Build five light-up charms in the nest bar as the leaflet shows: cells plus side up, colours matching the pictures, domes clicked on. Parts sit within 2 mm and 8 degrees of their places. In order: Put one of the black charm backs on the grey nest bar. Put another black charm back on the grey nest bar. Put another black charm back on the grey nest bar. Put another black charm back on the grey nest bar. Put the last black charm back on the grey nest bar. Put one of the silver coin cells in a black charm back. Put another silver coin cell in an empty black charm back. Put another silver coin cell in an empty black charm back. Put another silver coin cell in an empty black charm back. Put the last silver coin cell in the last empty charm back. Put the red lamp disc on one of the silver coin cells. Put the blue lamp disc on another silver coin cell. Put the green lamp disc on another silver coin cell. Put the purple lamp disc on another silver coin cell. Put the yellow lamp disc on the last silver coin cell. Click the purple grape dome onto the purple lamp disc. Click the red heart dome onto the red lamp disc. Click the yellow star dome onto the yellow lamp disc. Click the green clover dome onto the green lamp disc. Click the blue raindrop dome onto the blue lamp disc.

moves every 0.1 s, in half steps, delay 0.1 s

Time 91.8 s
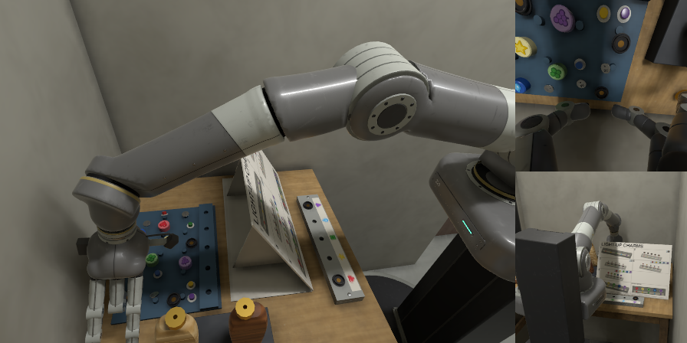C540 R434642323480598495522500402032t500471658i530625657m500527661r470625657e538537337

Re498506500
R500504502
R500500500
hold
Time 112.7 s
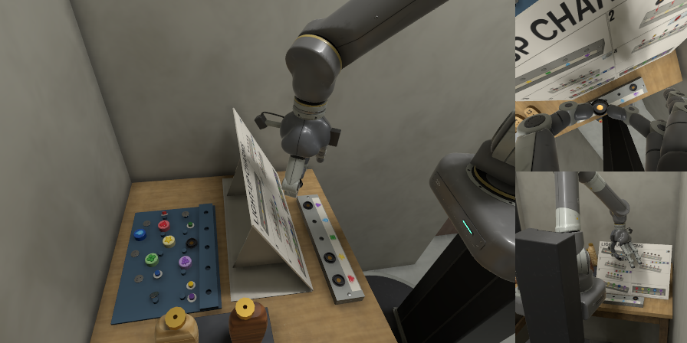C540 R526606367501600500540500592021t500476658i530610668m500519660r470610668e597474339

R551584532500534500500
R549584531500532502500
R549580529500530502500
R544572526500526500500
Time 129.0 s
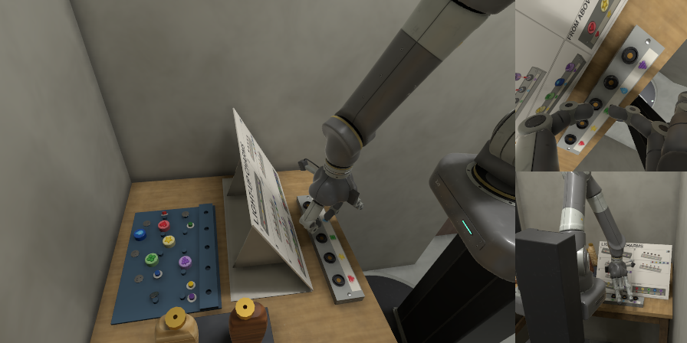C540 R546639370500600500577500564021t500476658i530625657m500520660r470621660e580483339

R449416527500472500500i500502498m500502501r500503497
R443418520500468500500r500503497
R438418516501466498500r500505496
R435420512501466498500r500503497
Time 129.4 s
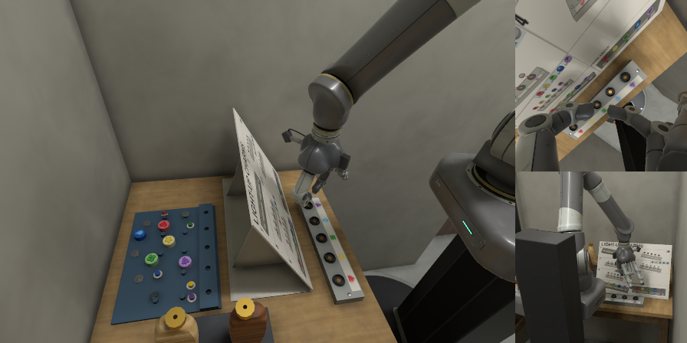C540 R534618377499600500560501580020t500477658i530625657m500520660r470618663e591476341

R434422506500464500500
R431424505500464500500r500505496
R429426503500464500500m500501500
R424430501500464500500
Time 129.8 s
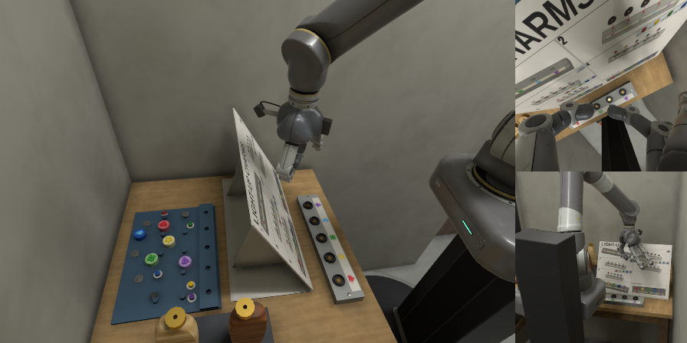C540 R521603379500600500539500592020t500477658i530625657m500520660r470618662e593475343

R419436500500464498500r500505496
R416440501500464498500
R410450502498466500500r500501498
R406462503498468500500
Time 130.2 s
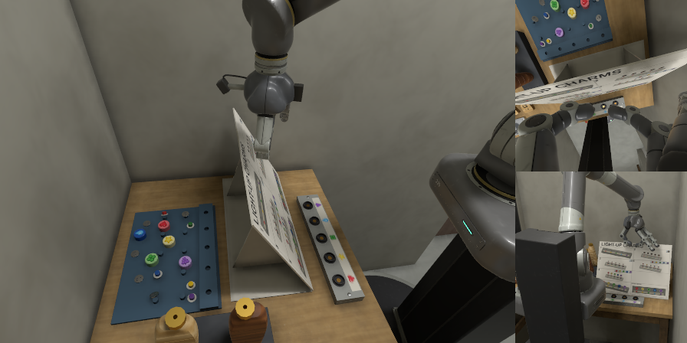C540 R504588380501600501512499599021t500477658i530625657m500521660r470624657e586478344

R404482505500470500500
R406508505499474502500r500501500
R413536507499480502500r500500501
R422558509499488502500r500500501
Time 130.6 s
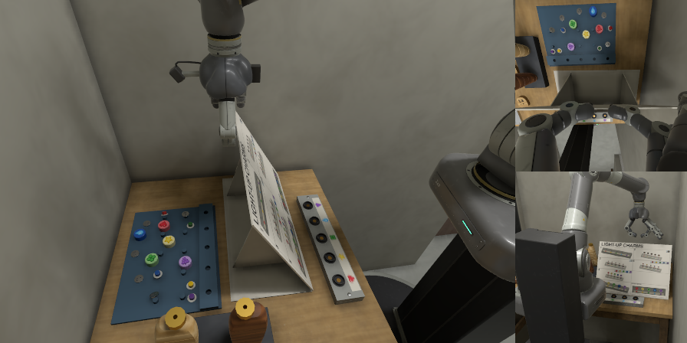C540 R483583381501600500490500599021t500477658i530625657m500521660r470625656e571487345

R430576507
R440586507
R448592507
R454596505r500502498
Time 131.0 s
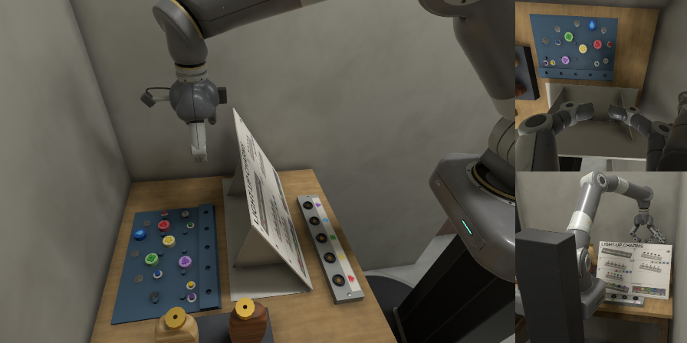C540 R468599383501600500484500599021t500477658i530625657m500521660r470623658e556502348

R457598502
R461598501
R465598501
R469598500
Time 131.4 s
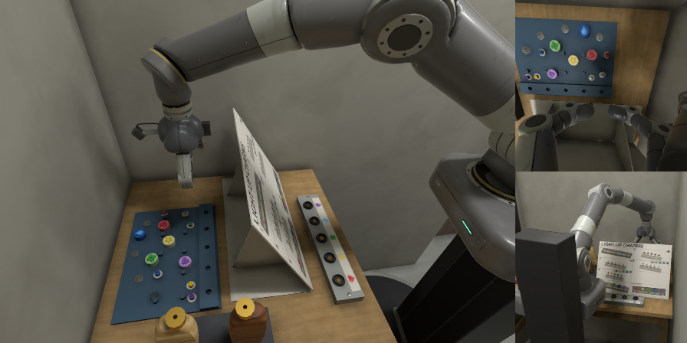C540 R458620384501600500484501599021t500477658i530625657m500521660r470623659e545517351

R475588498
R485574498
R493556498
R498540499
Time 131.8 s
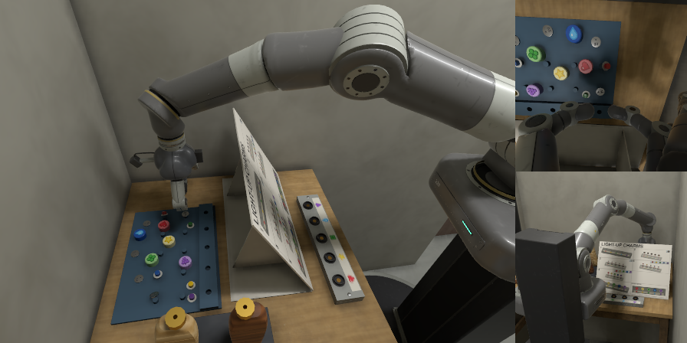C540 R453640384501600500484501599021t500477658i530625657m500521660r470623659e538533354

R500524498
R500510498
R500502500
hold
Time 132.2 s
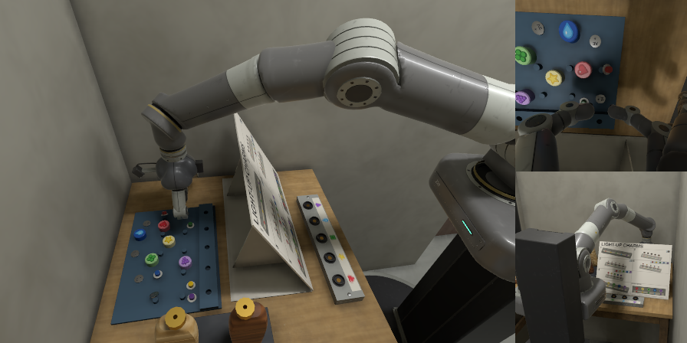C540 R453645384500600500484500599021t500477658i530625657m500521660r470623659e537534354

hold
R500506500
R500514498500502500500
R500520500
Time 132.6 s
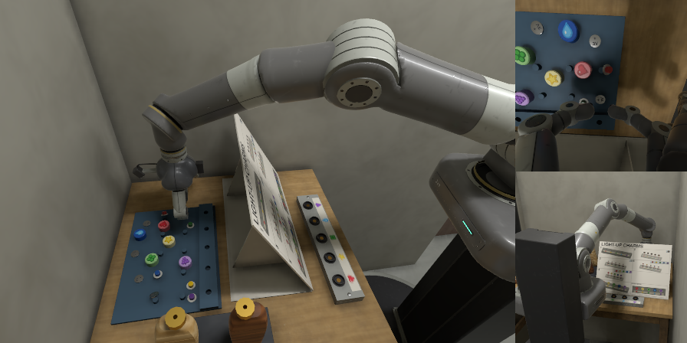C540 R453645384500600500485500599021t500477658i530625657m500521660r470623659e537535354

R500524500500502500500
R502524500
R500520500
R500516500
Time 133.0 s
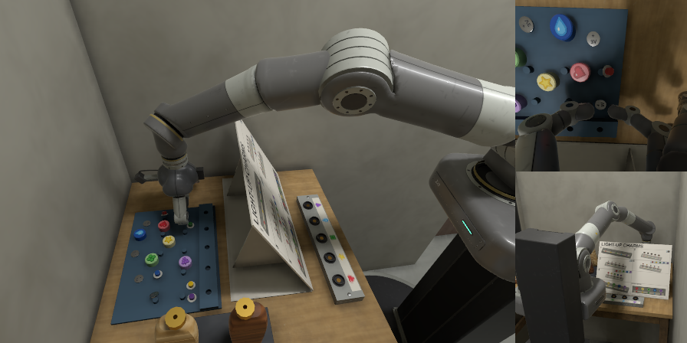C540 R453651384500600500486500599021t500477658i530625657m500521660r470623659e536538354

R500512500
hold
hold
Rt500504500m500496500r500502498
Rt500505500m500495500
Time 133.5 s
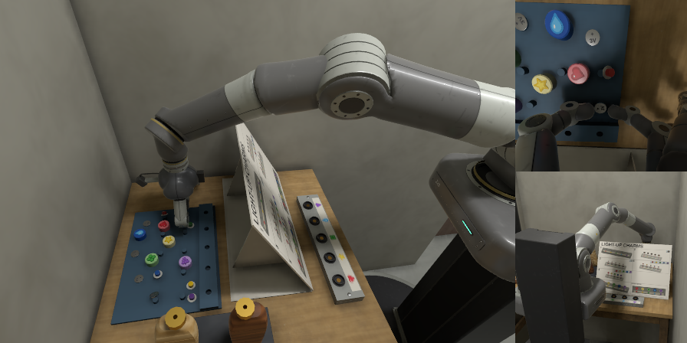C540 R453653384500600500486500599021t500477658i530625657m500521660r470623659e536539354

hold
Rt500504500m500495500
Rt500498500m500499500
Rt500500499i500498502m500497498r500502498
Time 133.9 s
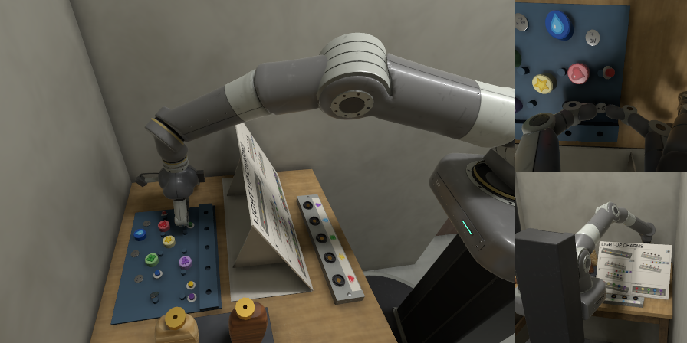C540 R453652384500600500486500599013t500481658i530625657m500517660r470622660e536539354

Rt500502498i500494505m500494497r500498502
Rt500504498i500493506m500494497r500493505
Ri500492506r500491507
R500492500i500492506r500493506
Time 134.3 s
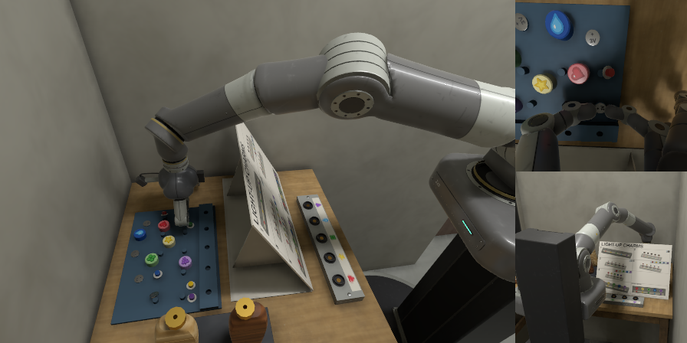C540 R453652384500600500486500599012t500480658i530620661m500516660r470618663e536539354

R500482500i500492506r500497502
R500474500i500492505r500498501
R502470500i500492505r500496502
R500474500i500492505r500495503
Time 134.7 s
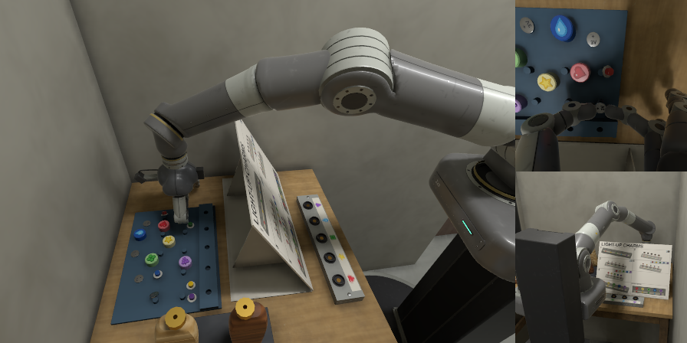C540 R452649384500600500486500599012t500480658i530610668m500516660r470609669e537537354

R500480500i500492505r500495503
R500490500i500492504r500495503
R500496500i500493503
hold
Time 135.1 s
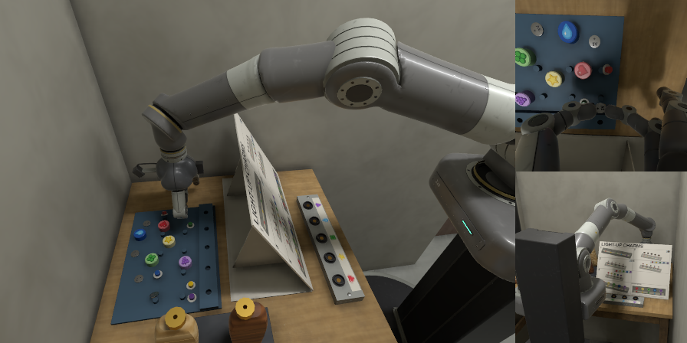C540 R453645384500600500486500599012t500480658i530600674m500516660r470603673e537534354

Ri500497502r500498501
R500496500
R504486499
R508470498
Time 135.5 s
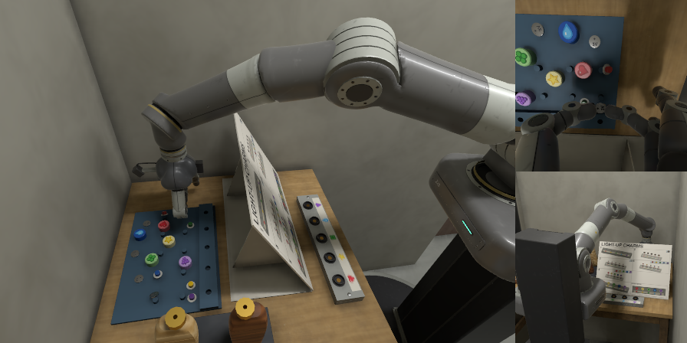C540 R453644384500600500486500599012t500480658i530595676m500516660r470600674e537534354

R512450497e512466483
R519436493e519454479
R524420490e527440483
R529410491e533432485
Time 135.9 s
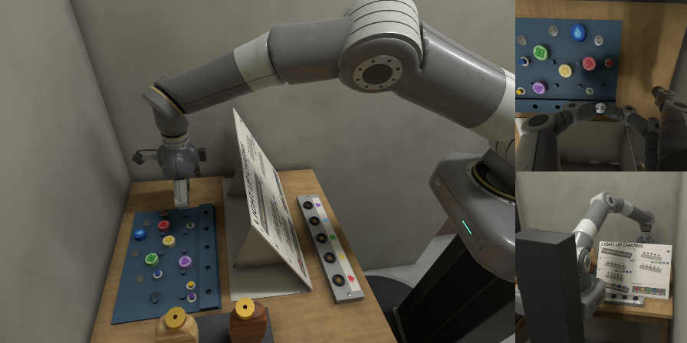C540 R456632382499600499486500599012t500480658i530595677m500516660r470600674e541526351

R531402490e538432486
R532402488e542436485
R534402489501500498500e544438487
R538402486
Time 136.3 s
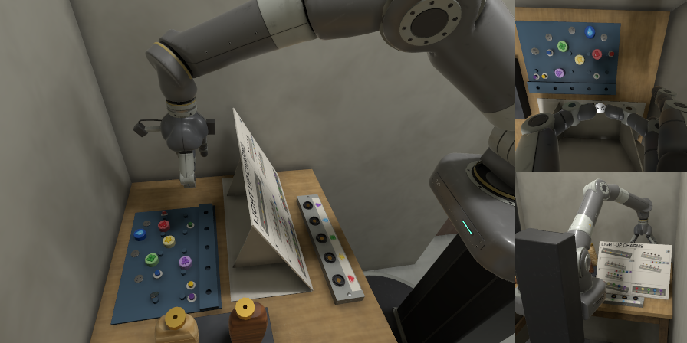C540 R463610380499600500486500599012t500480658i530595677m500516660r470600674e549510347

R543404489
R547406490
R555412490500502498500
R566422492499504496500
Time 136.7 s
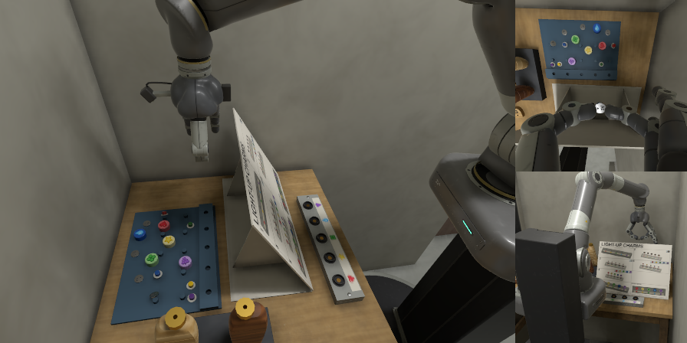C540 R473589377499600500486500599012t500480658i530595677m500516660r470600674e561496344

R577444493499512496500
R583468496501522498500
R592496496501526498500
R596520497500530498500
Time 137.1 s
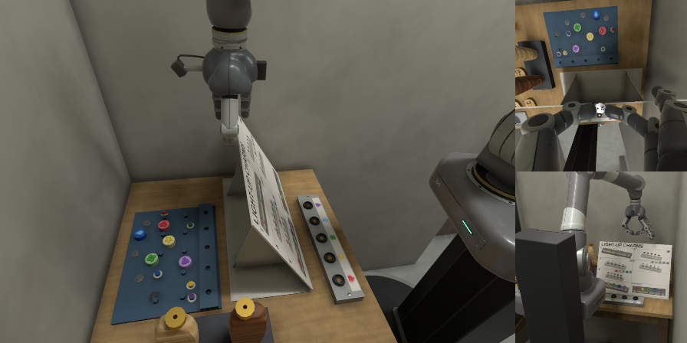C540 R490579376499600500498500600012t500480658i530595677m500516660r470600674e578483343

R594542497500534498500
R587554495500534498500
R581564492501534498500
R577570493501536498500
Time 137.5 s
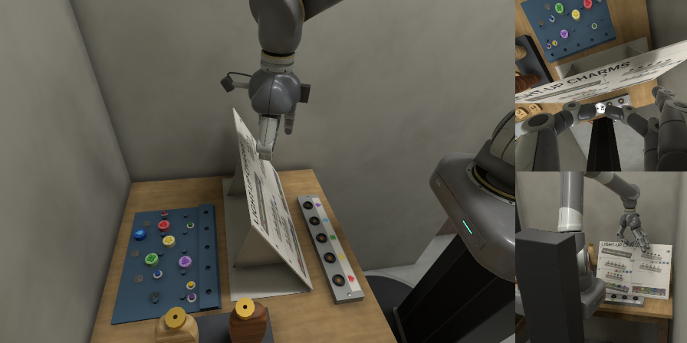C540 R510589374499600500524501597012t500480658i530595677m500516660r470600674e592475343

R572576490500536498500
R567578489500534498500
R565578490500534500500
R563582486500532500500
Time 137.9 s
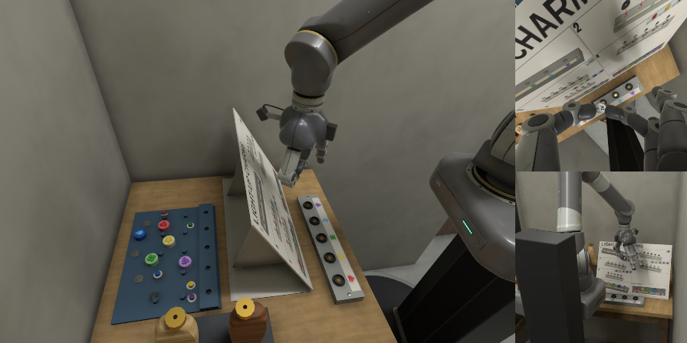C540 R526606372500600500550500587012t500480658i530595677m500516660r470600674e596474342

R558584485500530500500
R554584484502528500500
R551584483502520500500
R547582482500510500500
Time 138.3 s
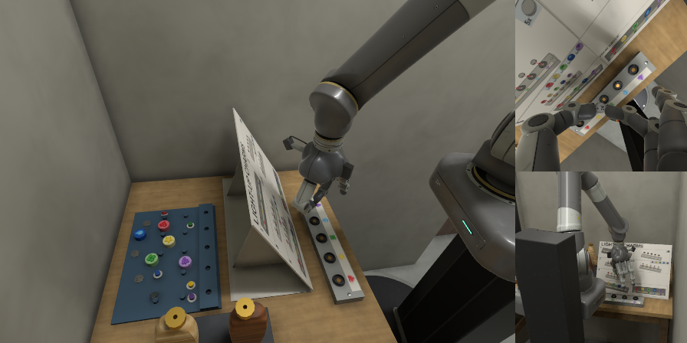C540 R539626368500600500568500573012t500480658i530595677m500516660r470600674e591477338

R537572484
R528558487
R518544489
R509536494
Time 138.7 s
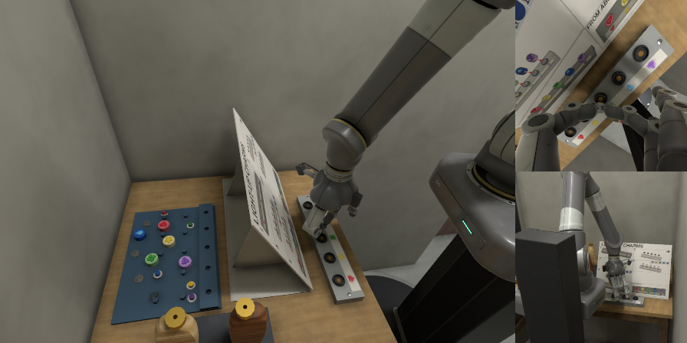C540 R547641365501600500570500572012t500480658i530595677m500516660r470600674e581482338

R503530497
R500526500
R500520500
R500514500t500503498m500496499r500499500
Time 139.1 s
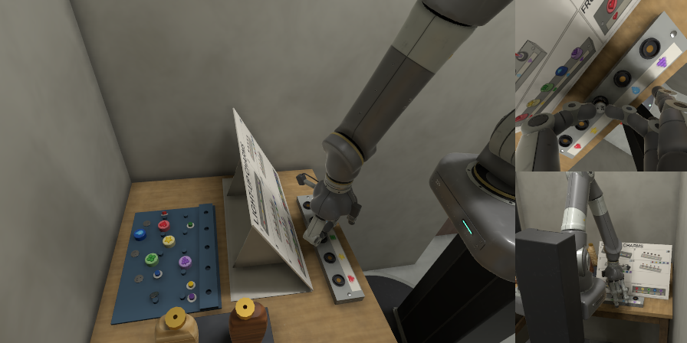C540 R547648364500600500570500572012t500480658i530595677m500516660r470600674e574486341

Rt500501500m500499500
Rt500499500m500501500r500501500
R500500500500502500500t500497500m500502499
Rt500496500m500504500
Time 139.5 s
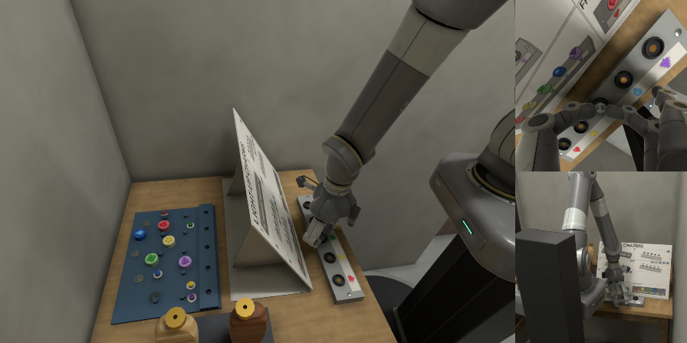C540 R547649364500600500570500572013t500480658i530595677m500516660r470601674e572487342

R500500500t500497500i500513493m500504500r500510493
Ri500517491r500516489
Ri500517490r500517488
Ri500513491r500514490
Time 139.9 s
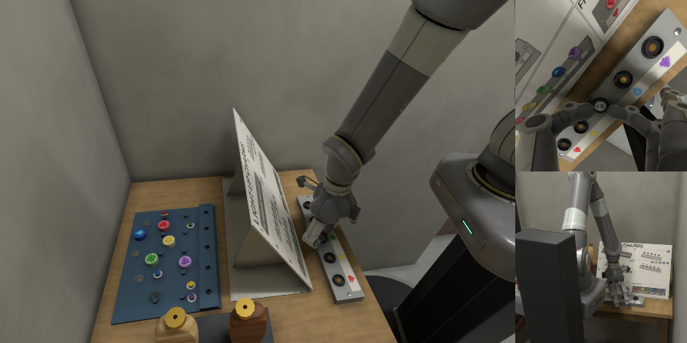C540 R547649364500600500570500571020t500477658i530609669m500520660r470612667e572487342

Rr500509493
Ri500506495
Ri500505496r500502498
Ri500505496r500501499
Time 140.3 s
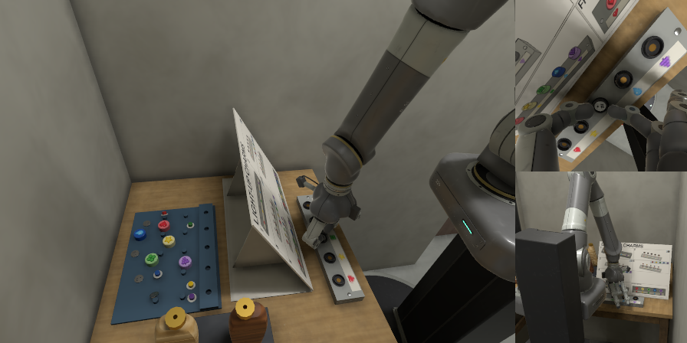C540 R547649364500600500570500571021t500477658i530618663m500520660r470624658e572487342

R500498500
R500486500500498500500i500505496r500503497
R500470500500494500500
R500456500500486500500
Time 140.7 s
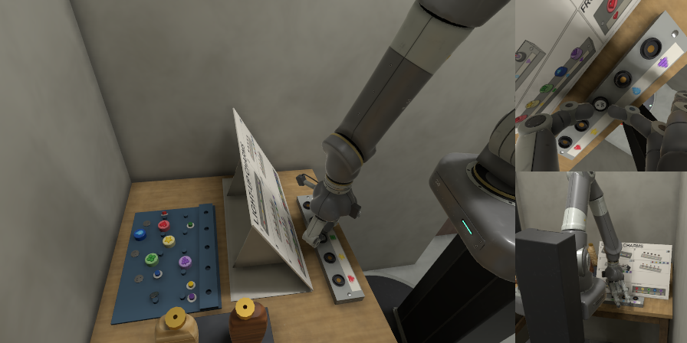C540 R547647364500600500569500572021t500477658i530623659m500520660r470623659e574486341

R500446498502478500500
R497436497504472499500
R493428496504468499500
R488426495504464499500
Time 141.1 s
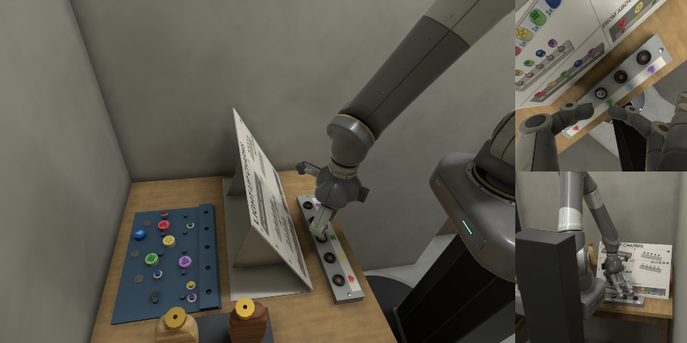C540 R547633364500600501555499583021t500477658i530624657m500520660r470622659e586479338

R486428493504464499500
R483430490504464499500
R481434488504464499500
R476436487502464501500
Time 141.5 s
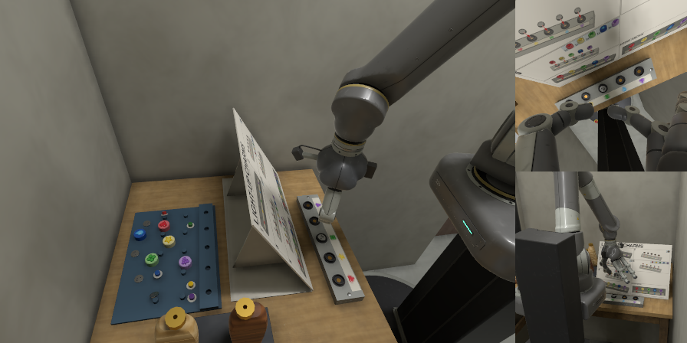C540 R544617362499600504530497595021t500477658i530625657m500520660r470622659e602472341

R471440485502464501500
R469442483504464499500
R467446482504462499500
R462452481502462501500
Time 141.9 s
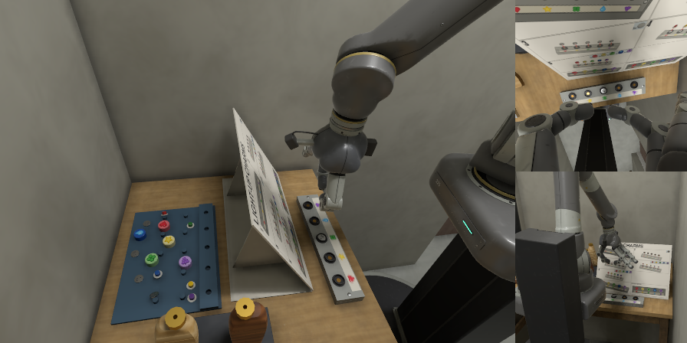C540 R537604359497600506502494600021t500477658i530625657m500520660r470622659e612469347

R458456482502464501500
R456460480502464501500
R454464481502464501500
R452466481500464502500
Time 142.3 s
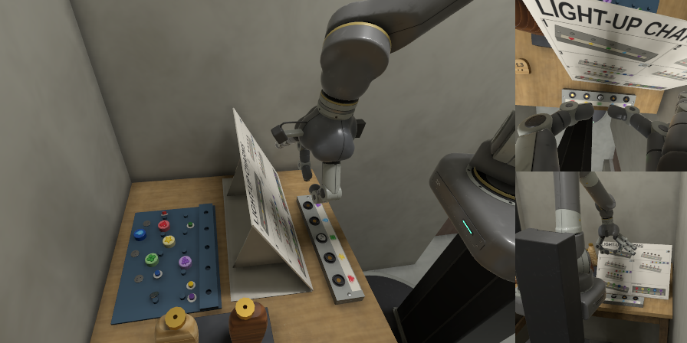C540 R528594354494600506473492596021t500477658i530625657m500520660r470622659e613468348

R450470482500466502500
R448474482501466504500
R448478482501464504500
R448480482500464502500
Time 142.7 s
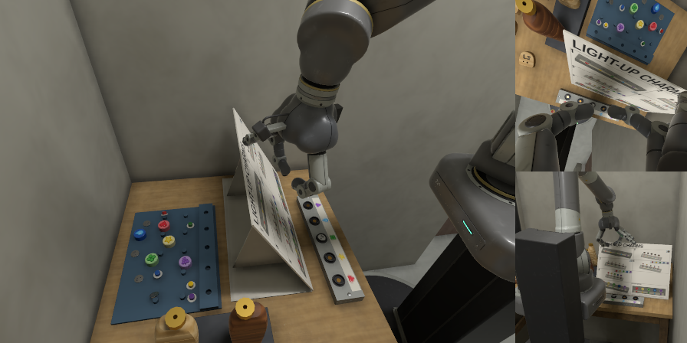C540 R516588350490599505448490585021t500477658i530625657m500520660r470622659e610470345

R446482483500464502500
R444486483501464504500
R446488483499466504500e470512479
R446492483499466504500
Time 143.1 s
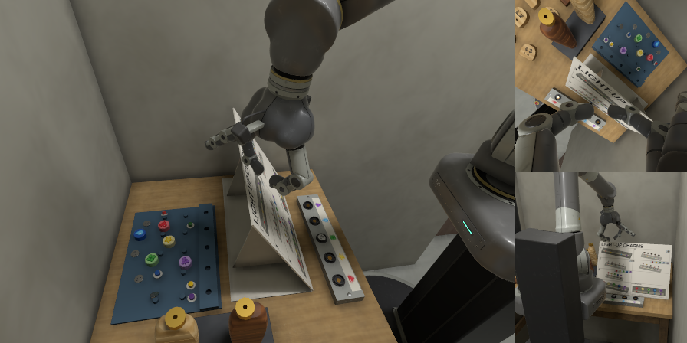C540 R504584346488599503426489567021t500477658i530625657m500520660r470622659e602472341

R444494483499464504500
R442498484499464504500
R444502483499464504500
R446508483499464504500
